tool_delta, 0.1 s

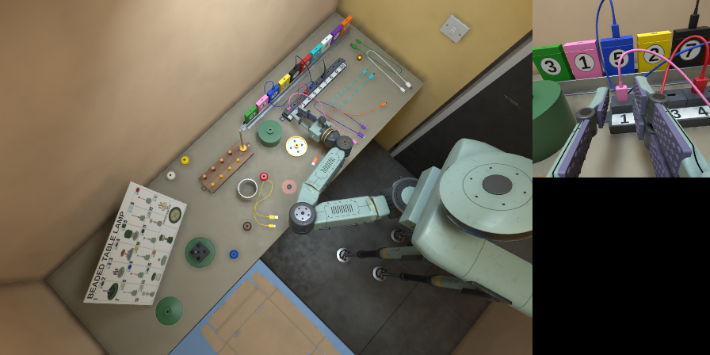R 157 1358 599, -70 23 68, 71 11 69, 27. Base. Camera 1440, 1 97 23, 100 -1 0

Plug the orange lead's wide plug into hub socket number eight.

R504500487497485512500 B500500500
